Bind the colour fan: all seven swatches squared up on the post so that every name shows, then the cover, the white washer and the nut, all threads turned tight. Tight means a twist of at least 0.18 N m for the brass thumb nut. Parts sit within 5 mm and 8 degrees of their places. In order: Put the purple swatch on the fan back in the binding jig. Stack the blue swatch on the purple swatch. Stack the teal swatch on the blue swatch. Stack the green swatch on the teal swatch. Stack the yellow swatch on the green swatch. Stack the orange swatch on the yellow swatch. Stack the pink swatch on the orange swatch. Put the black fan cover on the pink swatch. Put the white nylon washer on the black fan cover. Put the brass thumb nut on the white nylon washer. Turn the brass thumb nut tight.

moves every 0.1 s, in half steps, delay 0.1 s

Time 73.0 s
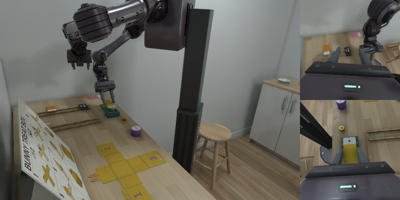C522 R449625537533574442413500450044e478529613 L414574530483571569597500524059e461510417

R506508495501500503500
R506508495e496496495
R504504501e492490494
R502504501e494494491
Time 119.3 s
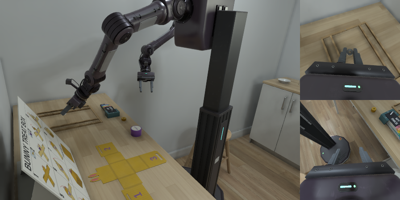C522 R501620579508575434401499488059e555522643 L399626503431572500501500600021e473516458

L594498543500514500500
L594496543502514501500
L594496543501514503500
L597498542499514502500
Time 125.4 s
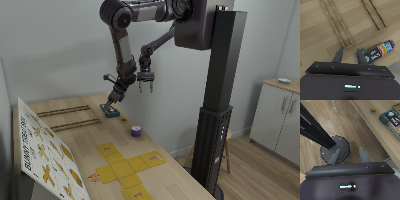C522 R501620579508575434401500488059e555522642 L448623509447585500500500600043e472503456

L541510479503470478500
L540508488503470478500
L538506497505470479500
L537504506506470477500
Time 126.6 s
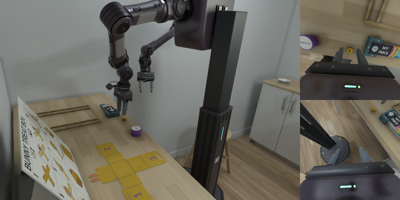C522 R501620579508575434401499488059e555522643 L470628512495600496437500578043e472509457

L513524509506492495500
hold
L503500499500498500500
hold
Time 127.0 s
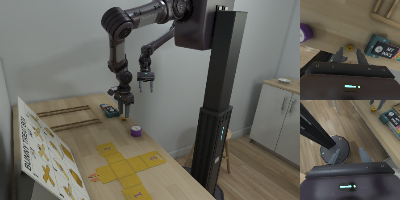C522 R501620579508575434401499488059e555522643 L472632514500600500431500573043e473512457

hold
hold
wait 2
L503514499
L504528498
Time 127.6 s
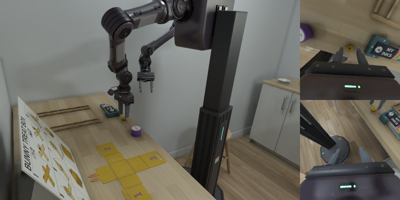C522 R501620579508575434401499488059e555522642 L472633514500600500431500572043e473512457

L504528498
L503520499
L503510499
hold
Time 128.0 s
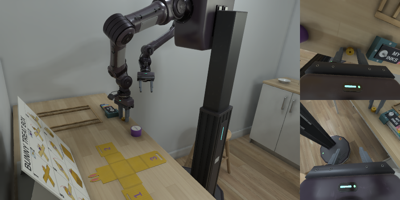C522 R501620579508575434401499488059e555522642 L472639514500600500431500572043e474517457

L503498499
hold
hold
L503498499500500500471
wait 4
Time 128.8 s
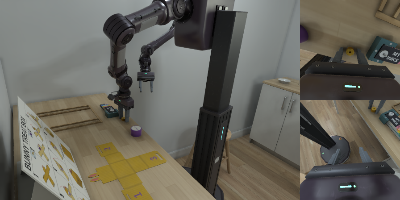C522 R501620579508575434401499488059e555522642 L472639514500600500431500572039e475517457

hold
hold
hold
L499486502500498500500
L493464507500494500500
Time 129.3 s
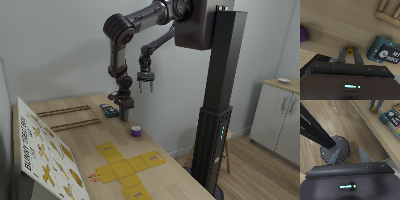C522 R501620579508575434401499488059e555522642 L472639514500600500431500572025e475517457

L483450515499484502500
L470454526499472502500
L461464532500466500500
L460476533500464500500
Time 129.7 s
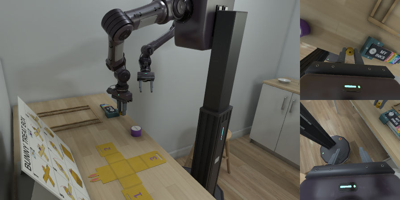C522 R501620579508575434401499488059e555522642 L468630517499600500422500563025e473514458

L460486533500464500500
L461492532500464500500
L466494528500468500500
L475496522500476500500
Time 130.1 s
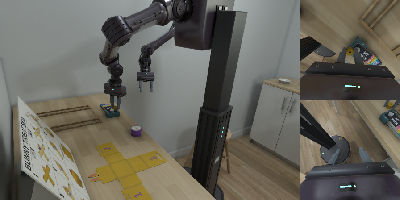C522 R501620579508575434401499488059e555522643 L459627524500600500408500539025e472520461

L487498513500486500500
L497498505
hold
hold
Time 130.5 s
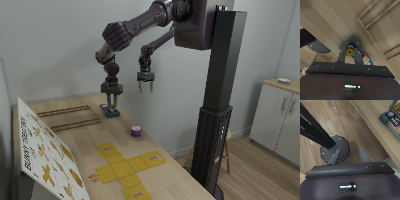C522 R501620579508575434401499488059e555522643 L455626528501600500404501527025e472524463

L503498499
Le492492504
Le484484509
hold
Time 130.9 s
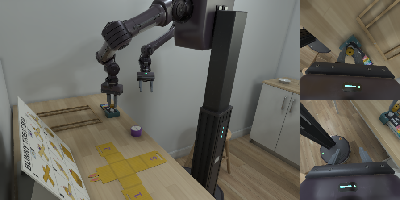C522 R501620579508575434401499488059e555522642 L455626528500600500404501528025e472523463

hold
hold
hold
hold
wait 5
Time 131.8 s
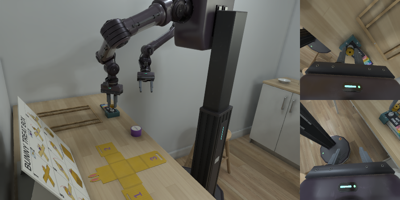C522 R501620579508575434401499488059e555522643 L455626528500600500404500528025e470522464

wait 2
L501500498501498503500
L500502500
L500504500
L502504501
L502504501
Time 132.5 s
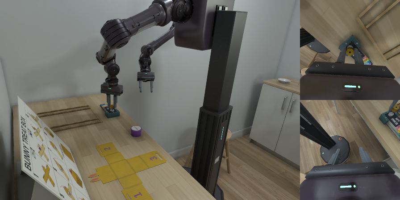C522 R501620579508575434401499488059e555522643 L454627528499600500404500527025e471522464

L503504499
L503504499
L502504497
L501504498
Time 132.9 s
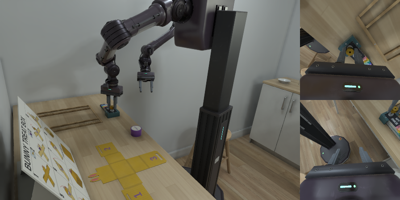C522 R501620579508575434401499488059e555522643 L454629528499600500404499527025e471523464

L503502499
L504502501
L504502501
L504504501
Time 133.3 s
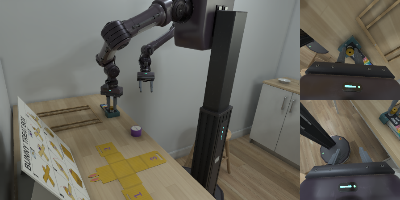C522 R501620579508575434401499488059e555522643 L454629528499600500404499527025e471523464

L503498499
hold
hold
hold
